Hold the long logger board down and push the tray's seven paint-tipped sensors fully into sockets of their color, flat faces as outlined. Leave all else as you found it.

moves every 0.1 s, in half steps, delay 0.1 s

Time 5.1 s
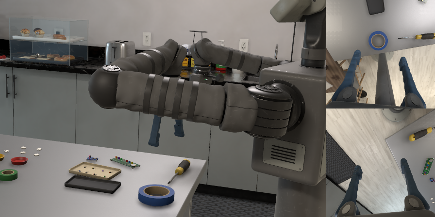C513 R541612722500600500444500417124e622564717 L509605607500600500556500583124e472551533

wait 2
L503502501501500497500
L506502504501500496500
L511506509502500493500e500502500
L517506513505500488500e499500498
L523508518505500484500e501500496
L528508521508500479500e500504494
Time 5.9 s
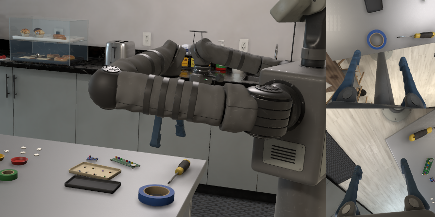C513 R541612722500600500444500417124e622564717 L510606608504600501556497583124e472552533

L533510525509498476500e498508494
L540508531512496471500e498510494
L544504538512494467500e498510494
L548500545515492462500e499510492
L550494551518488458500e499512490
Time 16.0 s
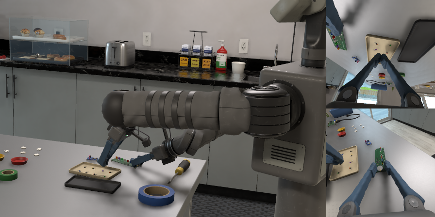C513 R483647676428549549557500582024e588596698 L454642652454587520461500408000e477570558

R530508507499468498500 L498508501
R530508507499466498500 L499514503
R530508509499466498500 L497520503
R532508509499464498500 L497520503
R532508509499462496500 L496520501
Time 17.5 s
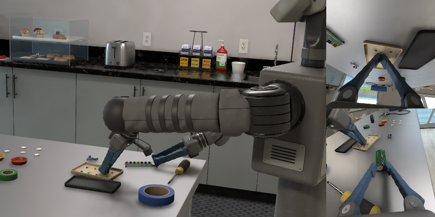C513 R500646680410539480479500598024e631585714 L457649651454586520461500408000e478574557

R522508510497470511500 L544506480
R518508511498472507500 L544506480
R516508512499476503500 L540506481
R513510508500478500500 L537506484
R513508506500482500500 L529506486
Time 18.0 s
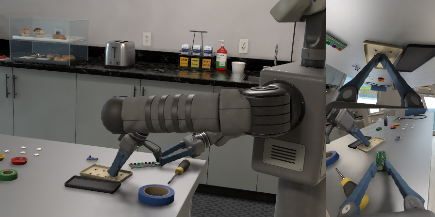C513 R503646682413534463461500592024e637594711 L464649648454586520461500408000e477574555

L520506491
R506508504501494497500 L511502494
R503512503 L505492496
R505516503501500497500 L502482499
L500480500
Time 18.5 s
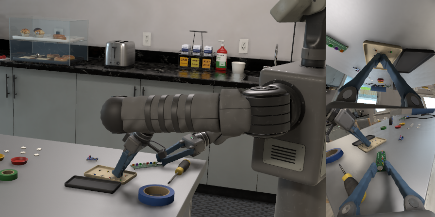C513 R504646682416534457454500589024e637595711 L468649646454587520461500408000e477573555

hold
hold
hold
hold
L494492508504486492510
L490486516509468482508
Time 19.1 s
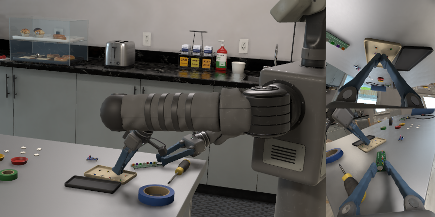C513 R504646682416533457455500589024e637595711 L468647646454587520461500408000e476572555

L485484524516440465500
L482488529521414453500
L479492532521396447500
L479496534516388446500
L478498535511384448500
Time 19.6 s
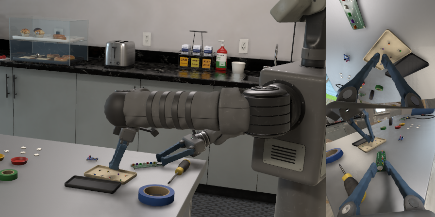C513 R504646682416533457455500589024e637595711 L464644651472595511516515402006e478571561

L479502534504386453500
L483504531500408462500
L486506523498436475500
L492506513498466488500
hold
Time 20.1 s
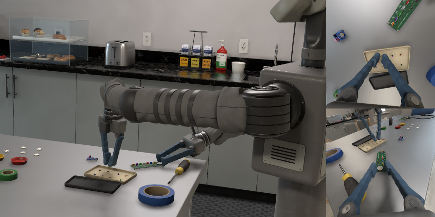C513 R504646682416533457455500589024e637595711 L460645657498600502577503436006e486571576

hold
L498500501
hold
hold
hold
hold
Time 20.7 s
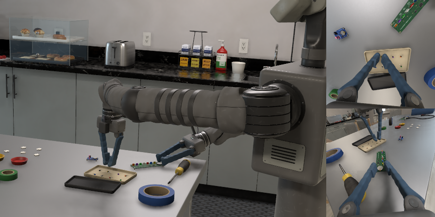C513 R504646682416533457455500589024e637595711 L460645658498600502579502439006e488571578

L498502501
L497502503
hold
hold
L500500500
hold
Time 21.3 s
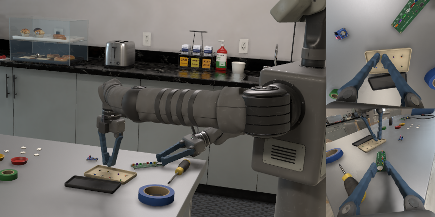C513 R504646682416533457455500589024e637595711 L460645658498600502579502439006e488571579

hold
L496506493
L494510487
L489514480
L489516480500498500500
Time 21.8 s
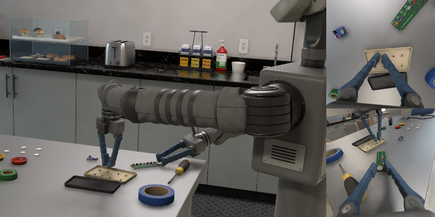C513 R504646682416533457455500589024e637595711 L459646657498600502579502439006e487571578

L491516486
L496516495
L499514498
L500514500
L500512500
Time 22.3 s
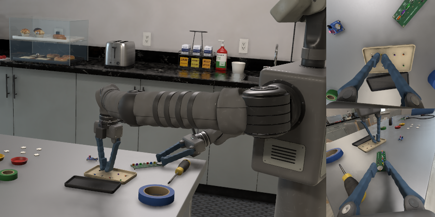C513 R504646682416533457455500589024e637595711 L458649655498600502580502439006e486573575

L498510501
L498508501
L500508500
hold
hold
L500506500500500500494
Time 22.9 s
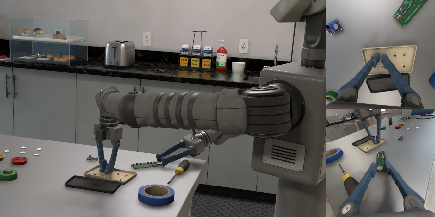C513 R504646682416533457455500589024e637595711 L458650654498600502580502439006e486574575

hold
hold
hold
hold
hold
hold
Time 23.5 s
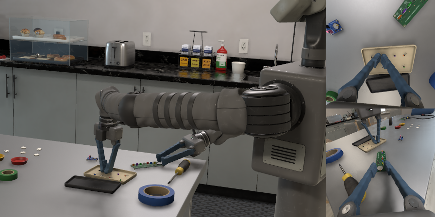C513 R504646682416533457455500589024e637595711 L458651654498600502580503439001e486574575

hold
L500496500505500503500e488490481
L501488502514502506500
L509474508527502512500
L524464515535506516500
L551460534540514521500
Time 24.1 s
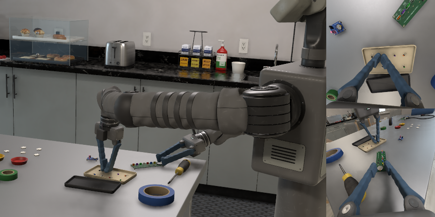C513 R504646682416533457455500589024e637595711 L458649655495599509579510439001e482573569

L576460553541526524500
L594466569538532528500
L599472573538536532500
L600480577536536535500
L600486577535536537500
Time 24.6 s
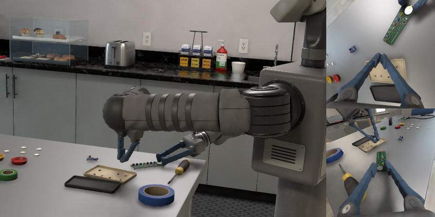C513 R504646682416533457455500589024e637595711 L473641665481590538563541434000e478573558

L602494576534534540500
L597500574534530541500
L577510557537520536500
L552514538541512531500
L528518516543506524500
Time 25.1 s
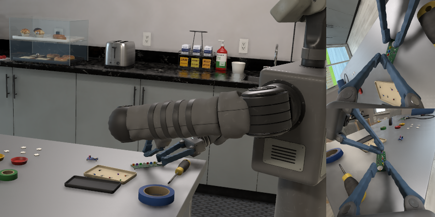C513 R504646682416533457455500589024e637595711 L495640681468568566530573439000e482586562

L512520505545502521500
L503518497539502517500
L501512496530500514500
L499506496518500509500
hold
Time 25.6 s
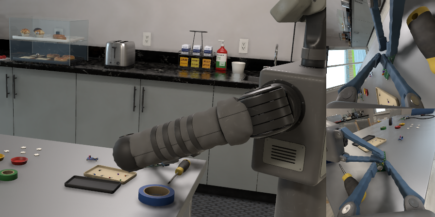C513 R504646682416533457455500589024e637595711 L498643682463545581519589459000e485600555

hold
hold
hold
L498508501
L498512501e501500502
L498514501e501500502
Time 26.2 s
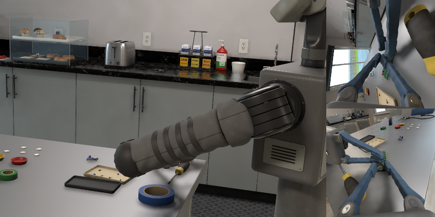C513 R504646682416533457455500589024e637595711 L498644682462541583517591463000e486602554

L500510500
L500508500
L500508500
L500510500
R503516501 L501514497
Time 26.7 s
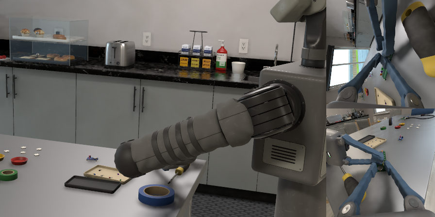C513 R504646683416533457455500589024e637595711 L497646682462541583517591463000e486603554

hold
hold
hold
hold
L500506500
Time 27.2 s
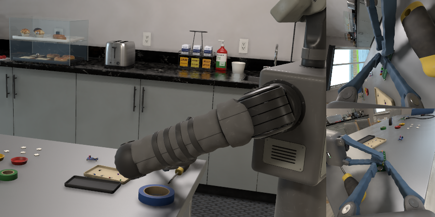C513 R504646683416533457455500589024e637595711 L498646682462540583516592464000e486603554

L500500500
L501498502
hold
hold
L499498503
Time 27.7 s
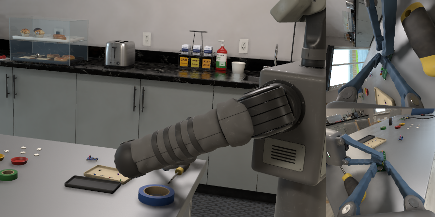C513 R504646683416533457455500589024e637595711 L498645682462541583517591463000e486603554

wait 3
L500502500
hold
hold
L500504500
L500506500
L500508500
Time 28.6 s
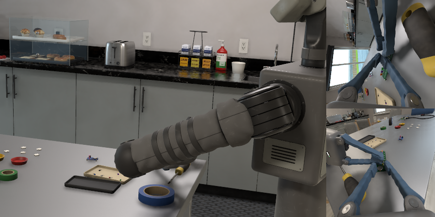C513 R504646683416533457455500589024e637595711 L498645682462541583517591463000e486603554

hold
L500504500
hold
hold
hold
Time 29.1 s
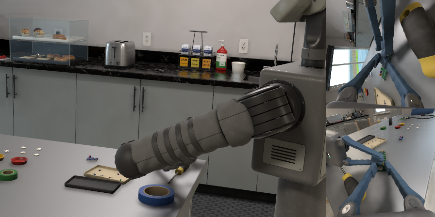C513 R504646683416533457455500589024e637595711 L498646682462541583517591463000e487603554

L500506500
L499508498
hold
hold
L500504500500500500500
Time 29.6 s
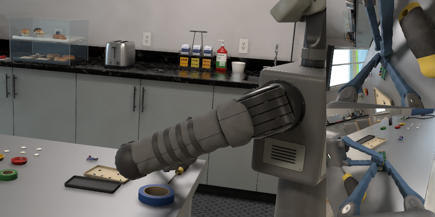C513 R504646683416533457455500589024e637595711 L498647682462541583517591463000e487604554

hold
hold
hold
L498502501500500500510
L498502501500500500504
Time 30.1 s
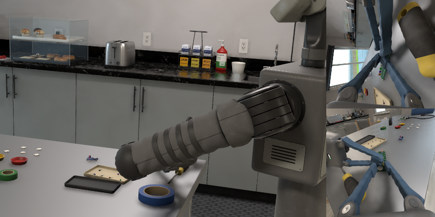C513 R504646683416533457455500589024e637595711 L498647681462540583517591463000e487604554

L498500501492500496500
L498498501480500492500
L499506498463500483500
L501500496448500477500e478400555
L504500492438500472500
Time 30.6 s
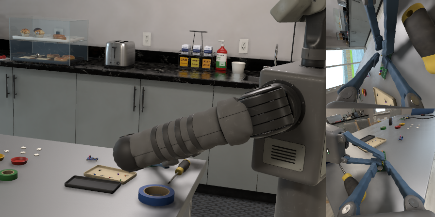C513 R504646683416533457455500589024e637595711 L498646681465553577522585452009e485599556

L506500492433500469500
L506500492441500473500
L505502496455500479500
L503506497470500486500
L502508499485500492500
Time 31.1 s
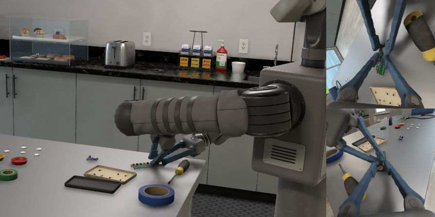C513 R504646683416533457455500589024e637595711 L498647680478585548535553423010e485578571

L502508499
L500510500
L500510500
hold
L500508500
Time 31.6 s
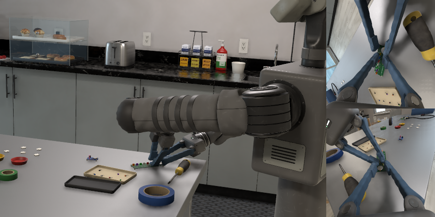C513 R504646683416533457455500589024e637595711 L499648680479586546536550421010e485577572

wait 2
L500494500500500500503
L497482499499498498500
L487468494500492494500
L474462485502478487495
L456466474503448472500
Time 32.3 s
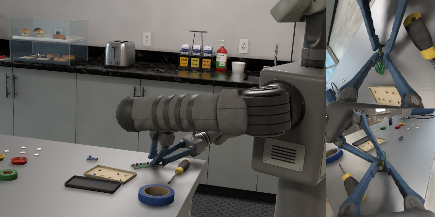C513 R504646683416533457455500589024e637595711 L498645679479587545539550422013e484575571

L445476465504418455500
L437484461506396446500
L438490459505388444500e487482479
L441494460504386446500e489478485
L442496462502384449500
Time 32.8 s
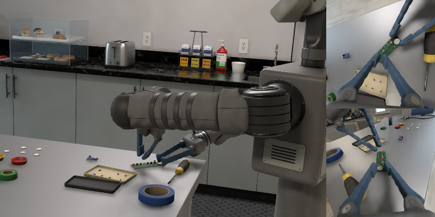C513 R504646683416533457455500589024e637595711 L486640672483592536590529467006e481572566

L442498464501382451500
L442500462498380454500
L442500462497378459500
L442502464496378461500
L444504463495378464500
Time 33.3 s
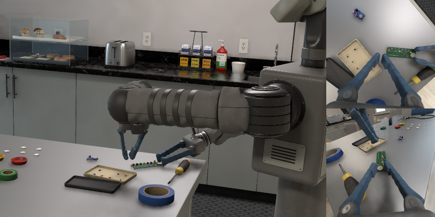C513 R504646683416533457455500589024e637595711 L475640664489596525590499543006e480568565

L444504463494378468500
L443504461491376471500
L442506462490374474500
L442508462489374478500e510478524
L440510463488374481500
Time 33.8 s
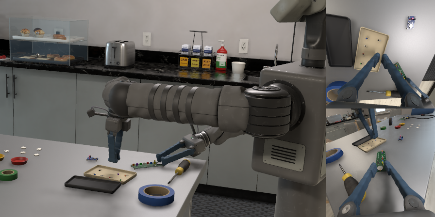C513 R504646683416533457455500589024e637595711 L462641655496599511510489599006e481564567

L437512461487374485500
L437516460486380488500
L445518465487406492500
L457520472491440497500
L476516483496470499500
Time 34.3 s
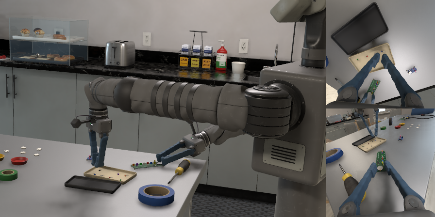C513 R504646683416533457455500589024e637595711 L449644647502600500432501573006e484564574

hold
hold
hold
L502506508500498500500
L507510515500494500500
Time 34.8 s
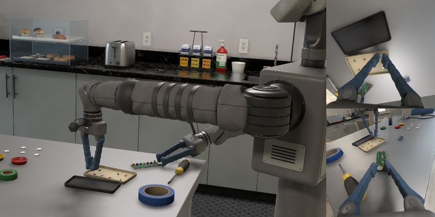C513 R504646683416533457455500589024e637595711 L447645646501600499426502567006e484565574

L512514519500490500500
L512514519500490500500
L508516512
L504516507
L501516504
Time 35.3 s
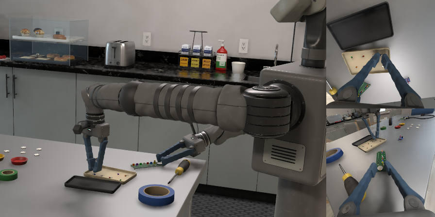C513 R504646683416533457455500589024e637595711 L449648649502600499422502563006e486567577

L501514502
L500512500
L500510500
L498510501
hold
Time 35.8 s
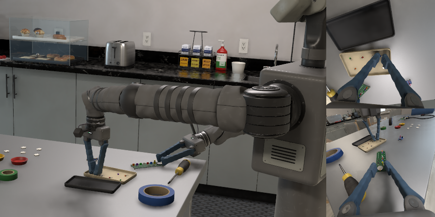C513 R504646683416533457455500589024e637595711 L449651649502600499422502563006e487569577

hold
L500506500
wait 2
L500500500
L500494500
L500492500
L501494502
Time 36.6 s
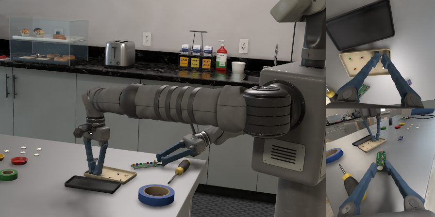C513 R504646683416533457455500589024e637595711 L449650649501600499422502563006e487569577

L501502502
L501508502
L500510500
L498510501
hold
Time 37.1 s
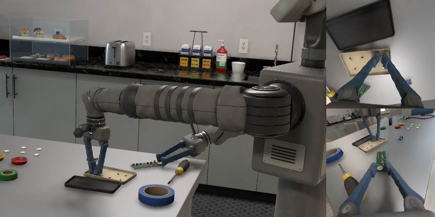C513 R504646683416533457455500589024e637595711 L449651649502600499422502563006e487569577

hold
L500506500
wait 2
L500500500
L500494500
L500492500
L500494500
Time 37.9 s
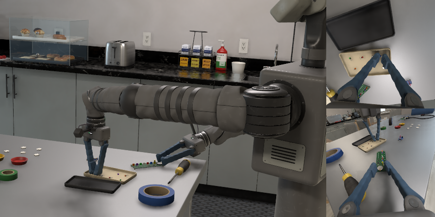C513 R504646683416533457455500589024e637595711 L449650649502600499422502563006e487569577

L500502500
L500508500
L501510502
L499510503
hold
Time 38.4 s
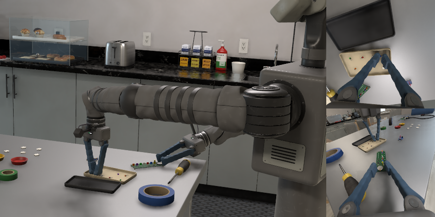C513 R504646683416533457455500589024e637595711 L449651649502600499422502563006e487569577

hold
L500506500
hold
hold
L500506500500500500495
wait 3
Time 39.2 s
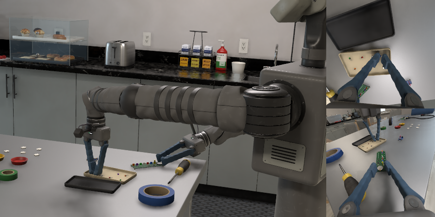C513 R504646683416533457455500589024e637595711 L449651649501600499422501563003e487569577

hold
hold
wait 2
L498498501503500501500
L500490500508502504500e479478467
L511478507515512508500
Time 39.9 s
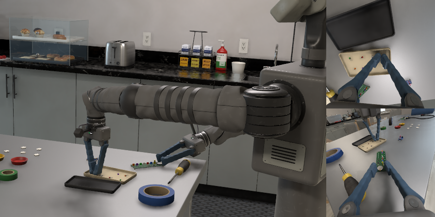C513 R504646683416533457455500589024e637595711 L449651649501600500422501563001e486569577

L524468515523528512500
L540468527524562517500
L549472535522594522500
L553476540518616530500
L553480540516622537500
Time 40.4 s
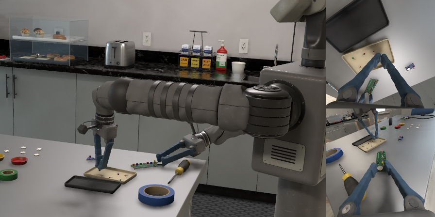C513 R504646683416533457455500589024e637595711 L455645653493599515446484582001e479563564

L550484538513622542500e486508463
L550486537511622547500e490508468
L550488537507620554500
L550490537506618559500
L550492537504614564500
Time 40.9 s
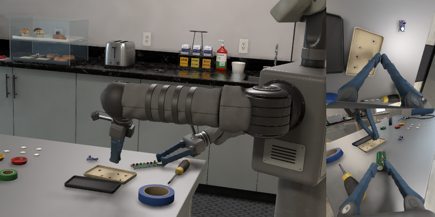C513 R504646683416533457455500589024e637595711 L466641661484593534537474589001e476564557

L550492537502612566500
L550492537500610571500
L549494535497606577500e501502502
L549496535495602582500e503496510
L550496537493600584500e506494517
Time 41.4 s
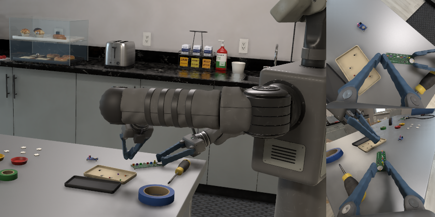C513 R504646683416533457455500589024e637595711 L476639668476582552595509529000e476567555

L550500538491596589500e508494525
L551500540490592592500
L553502542487588597500
L553506542489580596500
L546512533496560579500
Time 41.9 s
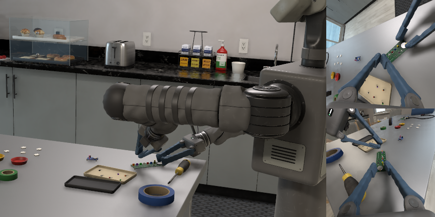C513 R504646683416533457455500589024e637595711 L488639677468566569558571460000e479565563

L538518526508536556500
L523522514518518536500
L513522506524506522500e507574489
L504520501523502514500
L500516500520500508500
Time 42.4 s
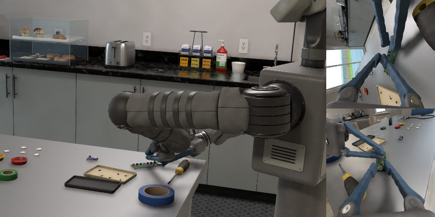C513 R504646683416533457455500589024e637595711 L495643681464549579520587455000e480574564

L499512498
hold
hold
hold
L500502500
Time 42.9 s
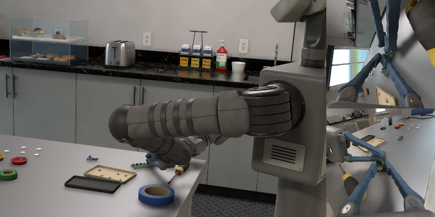C513 R504646683416533457455500589024e637595711 L495645681462541583517591463000e481581562

L501504497
hold
hold
L500504500
L500506500
L500508500
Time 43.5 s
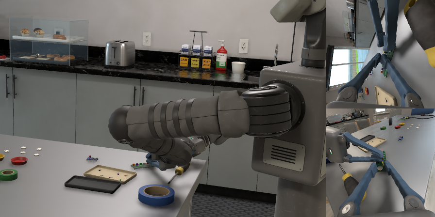C513 R504646683416533457455500589024e637595711 L495645681462541583517591463000e481582562

L500508500
L498510501
L500510500
hold
L500506500
